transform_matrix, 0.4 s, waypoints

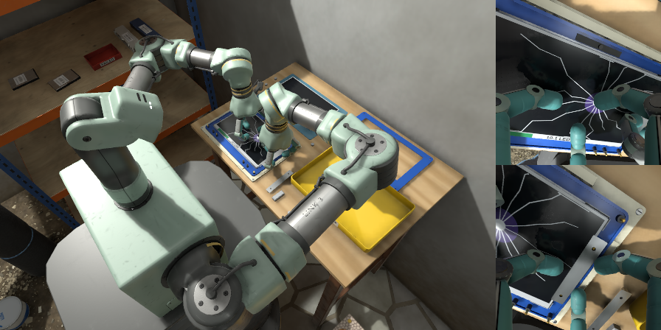R 414 88 832, 0 5 -100, 1 -100 -5, 38, tips 0 -26 132, 24 14 133, -23 14 133. L 416 204 843, -1 -18 -98, 79 -60 10, 38, tips 0 27 133, 24 -14 133, -23 -14 133. Base. Camera 32 -373 1644, 30 49 -82, 79 -61 -8
right matrix: 1.000 0.008 0.003 0.414 0.008 -0.999 0.050 0.088 0.004 -0.050 -0.999 0.832; gripper: 0.038; thumb: 0.000 -0.026 0.132; index: 0.024 0.014 0.133; middle: -0.023 0.014 0.133
left matrix: 0.612 0.791 -0.005 0.416 0.778 -0.603 -0.176 0.204 -0.142 0.104 -0.984 0.843; gripper: 0.038; thumb: 0.000 0.027 0.133; index: 0.024 -0.014 0.133; middle: -0.023 -0.014 0.133
base: 0.000 0.000 0.000

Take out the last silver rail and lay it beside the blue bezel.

right matrix: 1.000 0.007 0.002 0.414 0.007 -0.999 0.045 0.087 0.002 -0.045 -0.999 0.830; gripper: 0.036; thumb: 0.000 -0.024 0.133; index: 0.021 0.012 0.133; middle: -0.021 0.012 0.133
left matrix: 0.619 0.785 -0.009 0.415 0.772 -0.610 -0.179 0.203 -0.146 0.104 -0.984 0.844; gripper: 0.036; thumb: 0.000 0.024 0.133; index: 0.021 -0.012 0.133; middle: -0.021 -0.012 0.133
